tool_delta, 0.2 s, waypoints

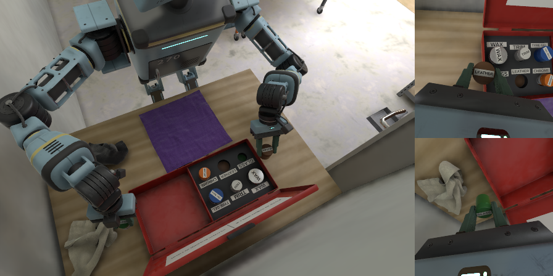R -211 719 80, 5 96 -26, 99 -1 15, 33. L 244 735 324, 12 85 -51, -98 1 -21, 45. Base. Camera 1690, 4 89 45, 100 -5 0

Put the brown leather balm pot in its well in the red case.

R518528495498500494467 L498551499495500508490 B500500500
